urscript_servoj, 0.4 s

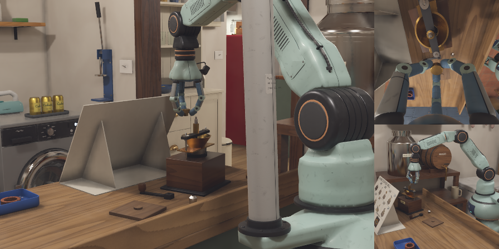R joints -3 30 76 -1 69 -166, 572 32 245, 0 -1 -100, -98 18 -1, 19, tips 0 -18 146, 16 8 146, -16 9 146. Torso joints 312. Base. Camera -766 710 457, 88 -45 -17, -46 -89 -1
servoj([-0.0601, 0.5270, 1.3242, -0.0164, 1.2001, -2.8937])
rq_move(220)
set_thumb([0.000, -0.018, 0.146])
set_index([0.016, 0.008, 0.146])
set_middle([-0.016, 0.009, 0.146])
set_torso([0.312])
set_base([0.000, 0.000, 0.0000])

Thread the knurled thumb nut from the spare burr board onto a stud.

servoj([-0.0600, 0.5372, 1.3486, -0.0172, 1.1640, -2.8915])
rq_move(246)
set_thumb([0.000, -0.007, 0.141])
set_index([0.002, 0.001, 0.139])
set_middle([-0.003, 0.001, 0.139])
